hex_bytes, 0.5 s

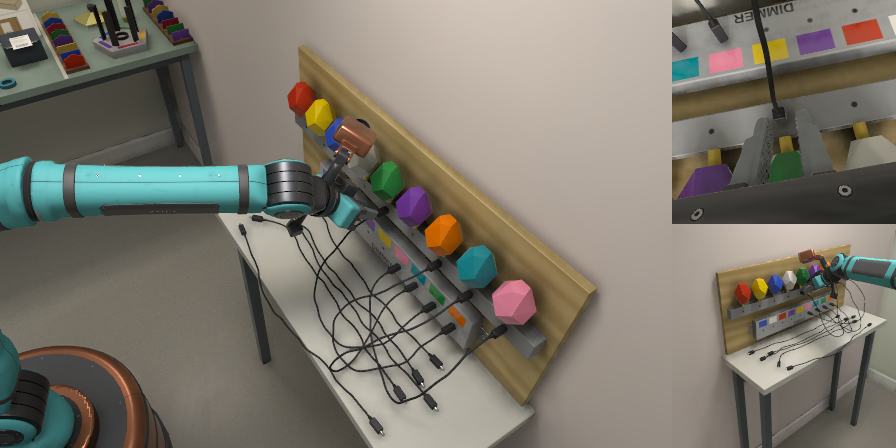R 62 724 728, 63 64 44, -58 0 82, 22. Camera 1761, 0 72 69, 100 0 0

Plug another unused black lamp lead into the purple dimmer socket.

982C39808487830504C4D
